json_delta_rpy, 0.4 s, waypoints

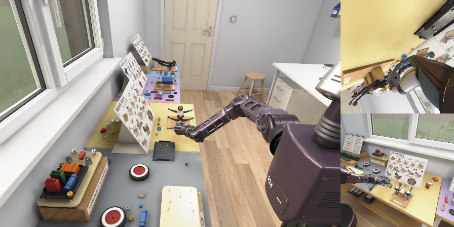R 375 -620 70, 3 -100 0, 86 2 -50, 29, tips 13 19 104, 20 60 105, 5 60 105, -8 36 47, -18 35 43. Base. Camera 410 393 734, 2 -86 -50, -100 -5 3

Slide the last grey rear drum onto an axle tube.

{"arm": {"position": {"x": -2.2, "y": -0.9, "z": -2.1}, "rotation": {"roll": 0.1, "pitch": 0.0, "yaw": 0.8}, "grip": 0.18, "thumb": {"thumb_x": 0.9, "thumb_y": 10.1, "thumb_z": -2.1}, "index": {"index_x": -1.7, "index_y": -6.1, "index_z": -1.2}, "middle": {"middle_x": -0.1, "middle_y": -4.5, "middle_z": -1.2}, "ring": {"ring_x": -0.1, "ring_y": -0.3, "ring_z": 0.2}, "little": {"little_x": 0.4, "little_y": -0.4, "little_z": 0.0}}}
